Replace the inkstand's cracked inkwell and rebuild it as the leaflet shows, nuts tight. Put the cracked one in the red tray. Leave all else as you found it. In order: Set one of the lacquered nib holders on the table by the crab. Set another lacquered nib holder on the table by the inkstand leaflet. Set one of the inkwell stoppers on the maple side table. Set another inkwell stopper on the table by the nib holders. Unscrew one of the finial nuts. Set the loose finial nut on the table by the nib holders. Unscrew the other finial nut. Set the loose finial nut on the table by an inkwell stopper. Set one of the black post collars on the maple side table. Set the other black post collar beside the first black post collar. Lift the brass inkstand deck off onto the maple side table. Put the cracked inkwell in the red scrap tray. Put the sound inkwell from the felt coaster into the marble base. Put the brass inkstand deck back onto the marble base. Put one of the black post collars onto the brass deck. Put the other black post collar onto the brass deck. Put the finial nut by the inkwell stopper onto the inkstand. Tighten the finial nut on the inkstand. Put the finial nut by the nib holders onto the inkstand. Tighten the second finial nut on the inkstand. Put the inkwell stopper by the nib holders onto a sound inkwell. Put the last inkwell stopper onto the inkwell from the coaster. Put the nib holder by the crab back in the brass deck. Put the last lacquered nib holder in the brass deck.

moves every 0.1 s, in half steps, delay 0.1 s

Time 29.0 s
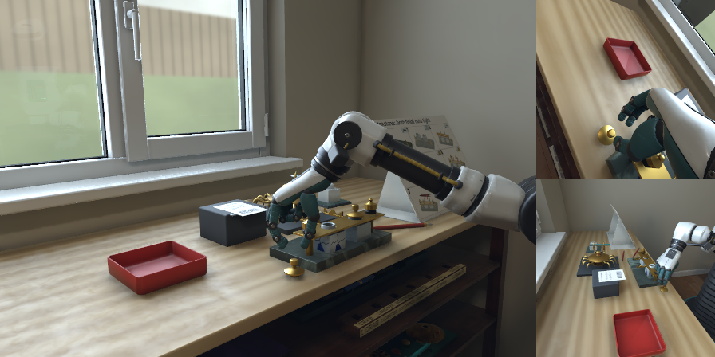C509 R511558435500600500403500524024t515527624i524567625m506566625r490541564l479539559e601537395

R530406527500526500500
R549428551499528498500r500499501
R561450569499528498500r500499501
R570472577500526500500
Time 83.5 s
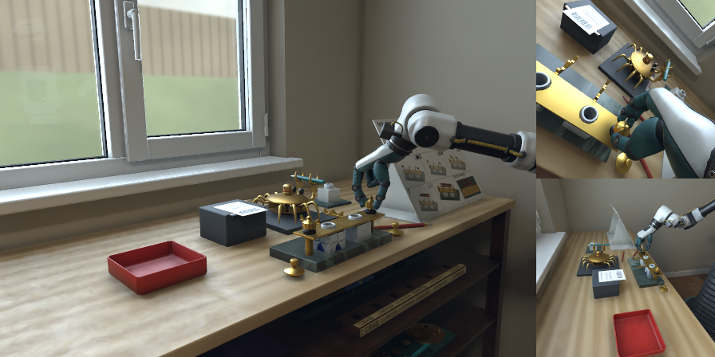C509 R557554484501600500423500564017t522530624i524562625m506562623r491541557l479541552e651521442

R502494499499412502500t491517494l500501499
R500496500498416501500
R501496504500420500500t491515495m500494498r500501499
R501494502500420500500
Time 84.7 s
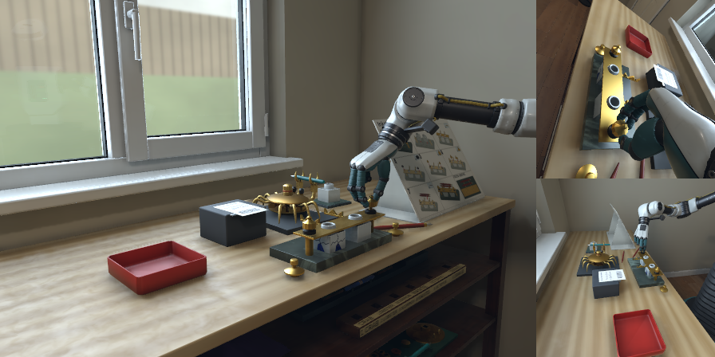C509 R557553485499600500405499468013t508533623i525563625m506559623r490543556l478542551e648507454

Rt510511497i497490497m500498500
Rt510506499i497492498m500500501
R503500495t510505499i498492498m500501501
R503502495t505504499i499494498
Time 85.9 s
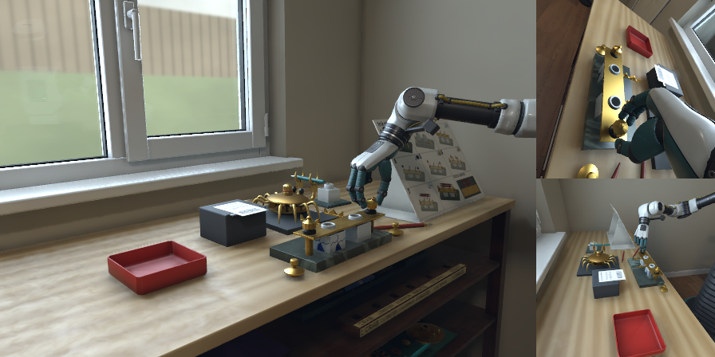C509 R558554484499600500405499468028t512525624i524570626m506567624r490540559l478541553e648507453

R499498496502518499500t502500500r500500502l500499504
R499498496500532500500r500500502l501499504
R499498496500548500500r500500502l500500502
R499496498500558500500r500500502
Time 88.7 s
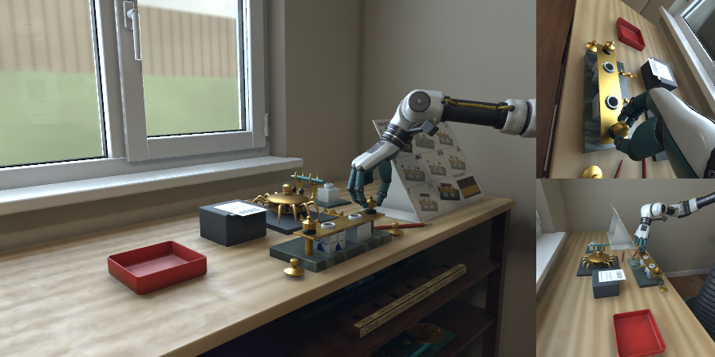C509 R557554484500600500402500479019t515529624i524563625m506563624r491541557l479540552e651506453

hold
hold
R501492498r500502499l500501500
R501476498
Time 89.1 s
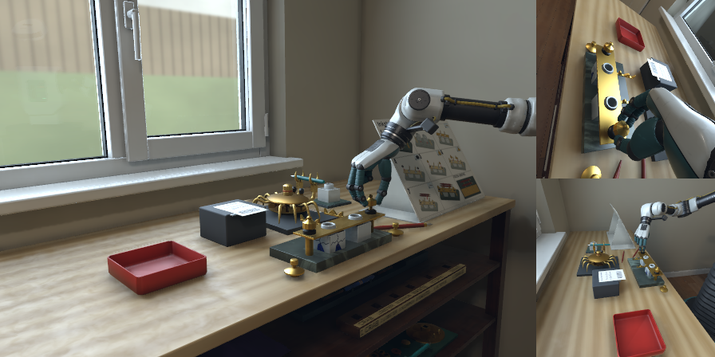C509 R557553484500600500402500479019t515529624i524564625m506563624r490541557l478541551e651506454

R503464503500502500500
R515474525500510500500
R527496549500518500500
R538522573500526500500
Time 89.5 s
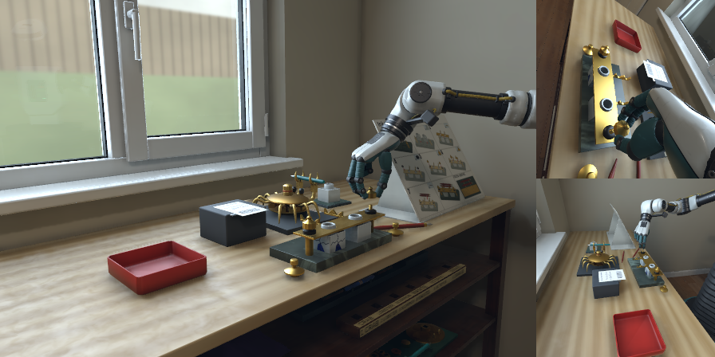C509 R558549486500600500402500482019t515530624i524564625m506563624r490543556l478542551e653502456

R543540586500530500500
R546556587500532500500
R542564580500532500500
R533572562500530500500
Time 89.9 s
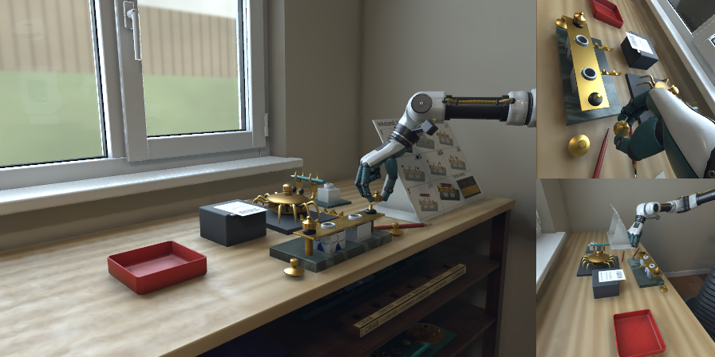C509 R566556502500600500400500501019t515530624i524564625m506563624r490543556l478542551e654500456

R524572543502526499500
R513562519502518499500
R503540505
R499518498
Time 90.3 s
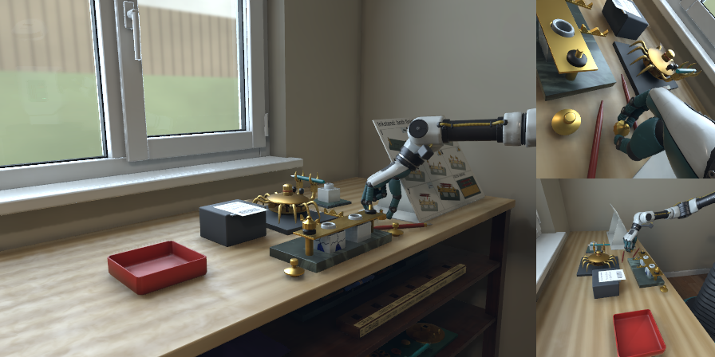C509 R571570512500600499402500518019t515530624i524564625m506563624r490543556l478542551e650508452

hold
hold
R501496496
hold
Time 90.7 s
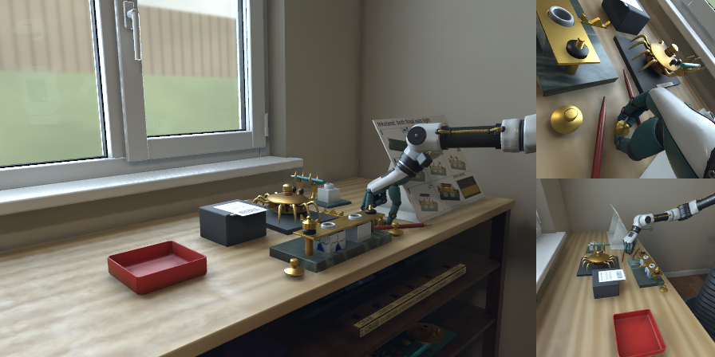C509 R571573513500600500402500519019t515530624i524564625m506563624r490543556l478542551e648510451

Rt501505499i499496499
Rt501500500i500499500m500499500
Rt500498500i500502500m500502500
Rt500496500i500504500m500505500
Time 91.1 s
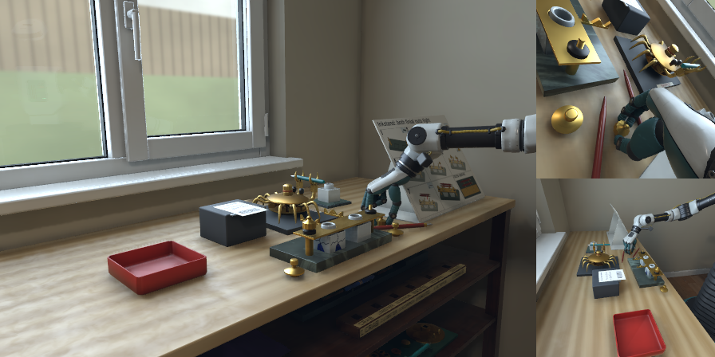C509 R571573512500600500402500519020t515529624i524564625m506563624r490543556l478542551e649510451

Rt500494500i500507500m500507500r500499502l500499501
Rt500493500m500506501r500497503l501498505
Rt500494500i500503500r500499505l500499503
Rr500499503l501499505
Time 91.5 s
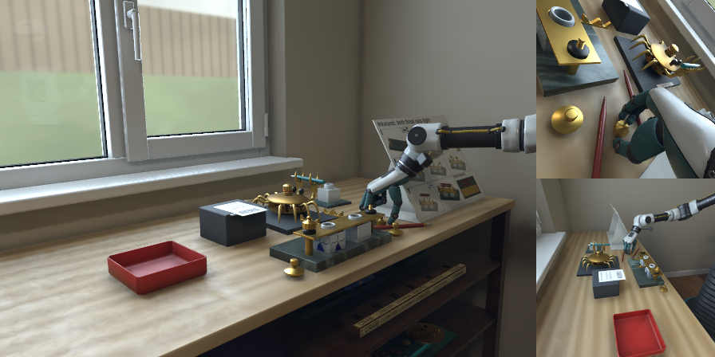C509 R571573512500600500402500519032t515523624i524571625m506570625r490541558l478541553e649510451

R501484498t500504500i500498500m500499500r500499506l501499505
R501462498t501510499i499496499m500497499r500499504l501499503
R497434495500506500500t501514498i499495499m500495499r500501499l500500498
R492414486500516500500i499496499m500496499r500500497l501500497
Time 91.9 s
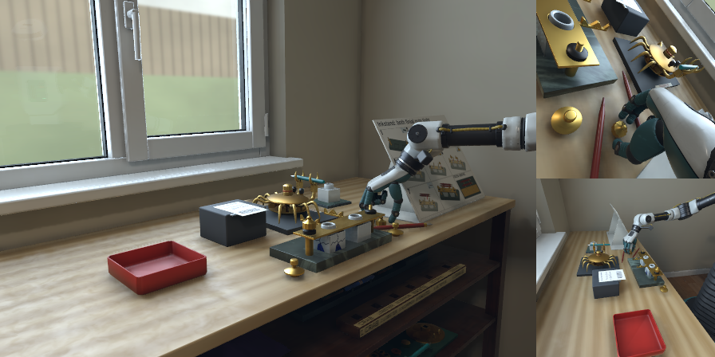C509 R571571512500600500402500519030t515525624i524570625m506570625r490540564l479539559e650509452

R479406468500522500500t499494501i500502501m500502501r500500502l500500502
R466410449500524500500m500503501r500500504l500500502
R452422436500526500500i501503501l500500502
R443438426500526500500l500500501
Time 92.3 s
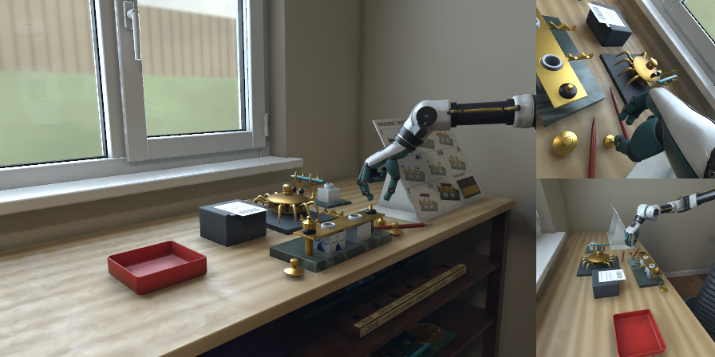C509 R567554507500600500405500531027t515527624i523569625m506569625r490540565l479539559e658498456

R438452419498526501500
R433462416498526501500
R432468414500526500500
R432476414500526500500
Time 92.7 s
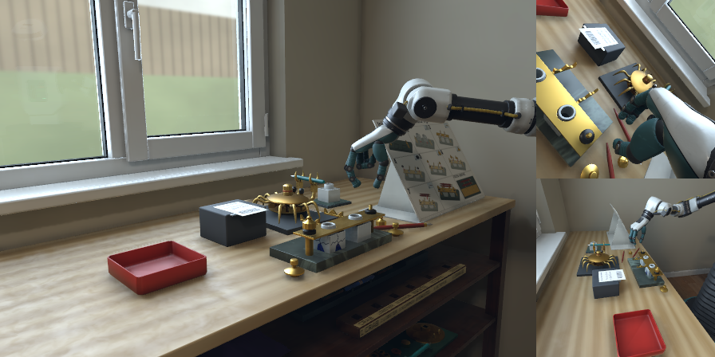C509 R555544492500600500412500548031t515524624i524570626m506570625r490540566l478539559e651509452

R432482412500526500500
R429488411500526500500
R429494409501526498500
R431500409501526498500
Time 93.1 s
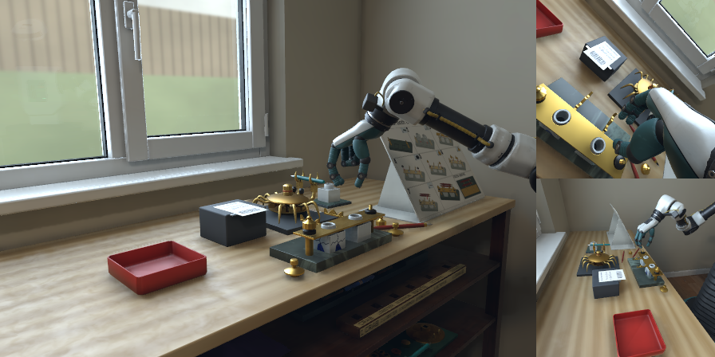C509 R542540476499600500423499563031t515524624i524570626m506570625r490541566l478539559e627529433

R431504410499526498500
R431510410500524500500
R437516417500524500500
R449526431502522499500
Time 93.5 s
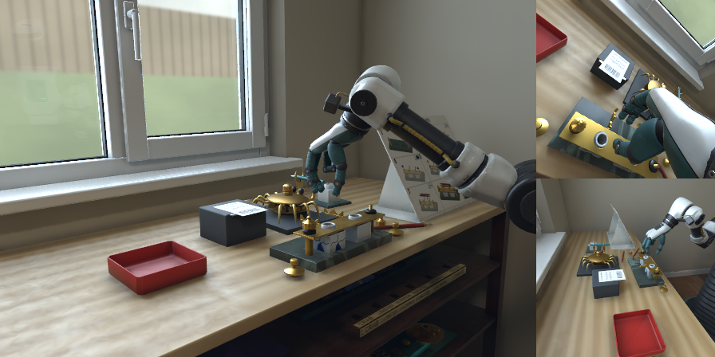C509 R528541458499600500435500576031t515524624i524570626m506570625r490541566l478539559e604535408

R465522451502516499500
R483514475
R496500493
hold
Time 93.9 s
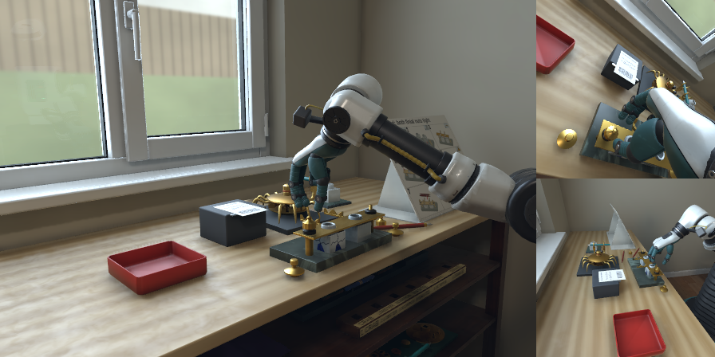C509 R520546448500600500444499583031t515524624i524570626m506570625r490541566l478539559e596534394

hold
R502518499
R502540501
R504550501
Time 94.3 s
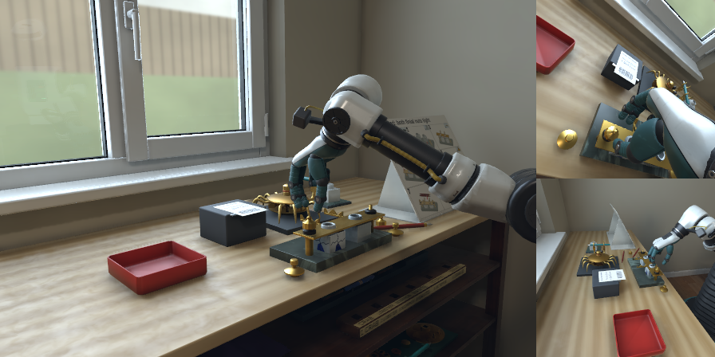C509 R520547448499600501444499583031t515524624i524570626m506570625r490541566l478539559e596534394

R502538499
R501520498
R501506498
hold
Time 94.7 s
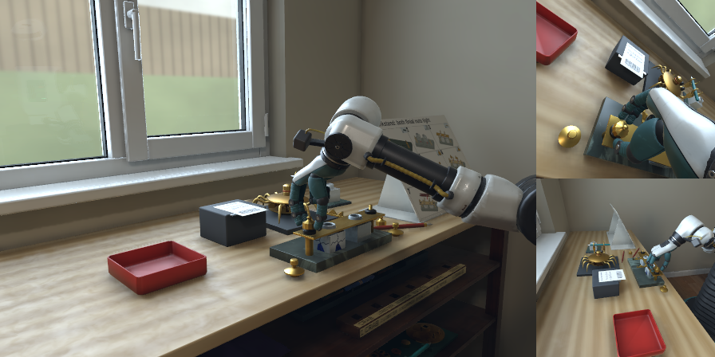C509 R520555449500600500444500583031t515524624i524570626m506570625r490541566l478539559e600536393

Rt500505500i500494500m500496500
hold
Ri500494500m500495500
Rt500499500i500499500m500498500
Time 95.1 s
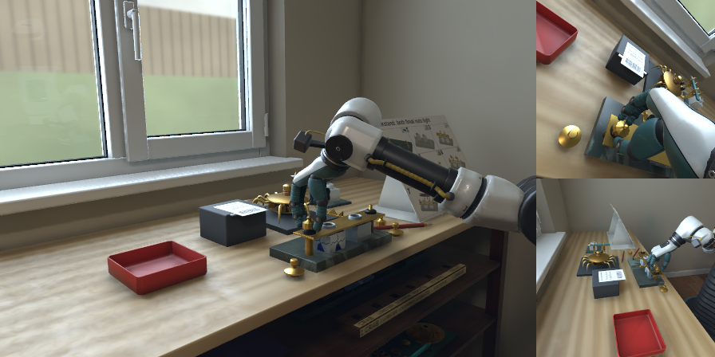C509 R520555448500600500444499583024t515527624i524565626m506567625r490541566l478539559e600537393

Rt501507499i499496499m500498499r500500499l500500499
Rt502514497i499493498m500496498r500500497l501500497
R501496498500494500500t501508498i499495498m500498499
R499496498500462500500t501508497r500500497l501501497
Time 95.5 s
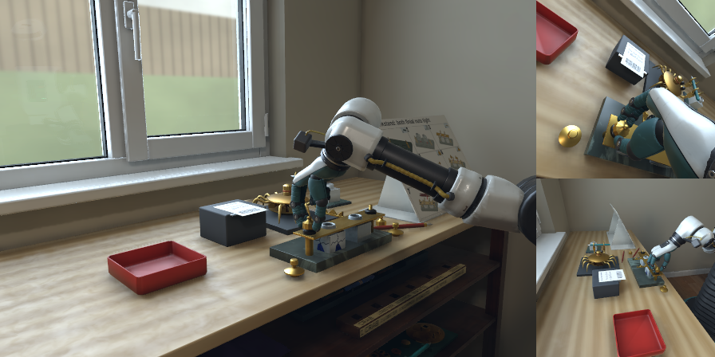C509 R520555448500600500444500583019t515529624i524564626m506563624r490540564l479539557e600537393

R500496500500426500500t501510497i499494498m500498499r500500497
R502496499500402500500t501512497i499493498m500497499r500500497l500500498
R502496499500398500500t501514496i499492498m500496499r500500497l500500498
R501496498500398500500t501516495i498490497m500496498l500500498
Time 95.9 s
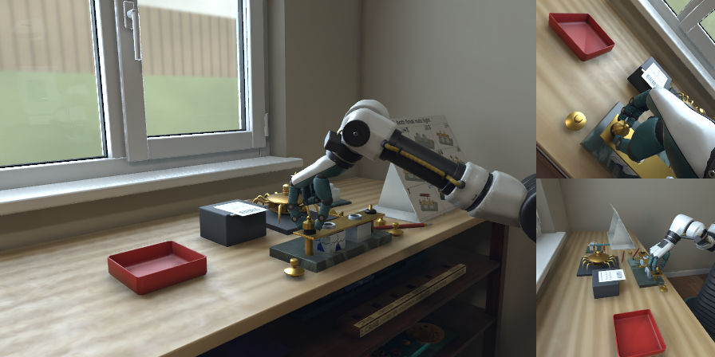C509 R520555449500600500411500546019t515529624i524564625m506562624r490540560l479540555e605538401

R501496498500396500500t501518495i498489497m500495498r500501497l500501498
R501496498500396500500t501517495l500501498
R501496498498396501500
R501496498498396501500r499501499l500501499
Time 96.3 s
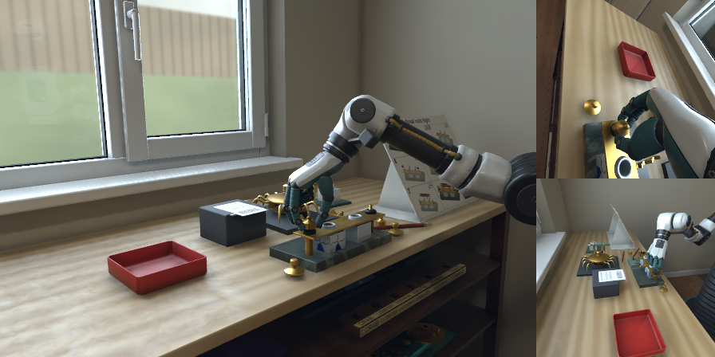C509 R520555449500600501402501478018t515531624i524564626m506562624r490541557l478541552e609533417

R501496498498396501500t501512496i499491497m500496498
R503496497500398500500t500504499i500497499m500498499r501500500
R503494497500412500500t500499500i500501500m500501500r501499501l500499501
R503496497500478500500t500497500i500503500m500503500
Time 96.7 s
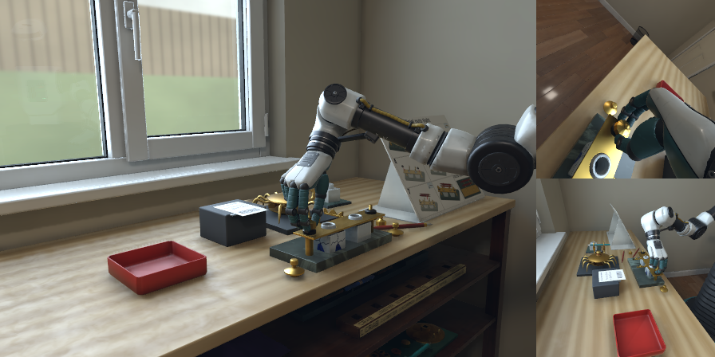C509 R520555449500600501439500420019t515530624i524565625m506563624r491542557l478542551e598522426

R503496497500552500500t500496500i499504500m500504500
R505496497500598500500
R503494497500610500500i500502500
R501496496499612502500
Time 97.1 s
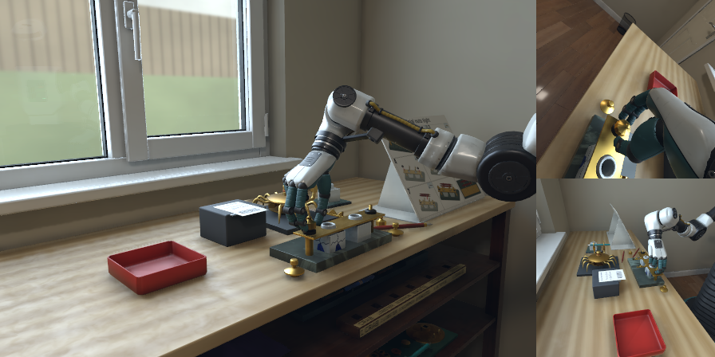C509 R520555449500600501416501445027t515526624i523569626m506568624r491541558l478541552e602525425

R497498497501612502500
R497498497501610502500r500500501l501500501
R499496496500610500500t500499501m500501501r500499503l500500502
R501496498500610500500t500498501r499499506l501498503
